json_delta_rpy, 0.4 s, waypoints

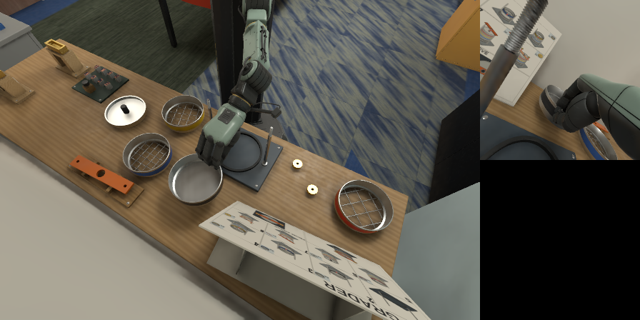R 543 -239 90, 29 -34 -89, 57 -69 45, 0, tips 20 47 148, 26 65 150, 5 61 150, -16 67 145. Base. Camera 868 -249 656, -48 12 -87, 23 97 0

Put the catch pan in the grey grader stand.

{"arm": {"position": {"x": -36.5, "y": 75.6, "z": 8.8}, "rotation": {"roll": 2.9, "pitch": 2.4, "yaw": -12.6}, "thumb": {"thumb_x": 0.0, "thumb_y": 18.8, "thumb_z": -6.9}, "index": {"index_x": -0.1, "index_y": -14.5, "index_z": -6.0}, "middle": {"middle_x": 0.6, "middle_y": -6.0, "middle_z": -3.1}, "ring": {"ring_x": 0.0, "ring_y": -2.0, "ring_z": 0.0}}}
